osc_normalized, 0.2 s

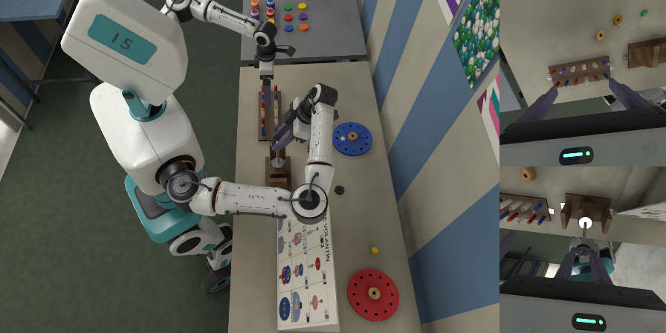R 379 -154 253, -41 28 -87, -57 -82 0, 35. L 510 106 187, -1 0 -100, -56 -83 0, 128. Base. Camera 43 -692 1226, 19 46 -87, 85 -52 -8

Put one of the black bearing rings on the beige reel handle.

[0.000, -0.001, -0.067, 0.000, 0.000, 0.000, 0.59, 0.000, 0.000, 0.000, 0.000, 0.000, 0.000, -1.00, 0.000, 0.000, 0.000]
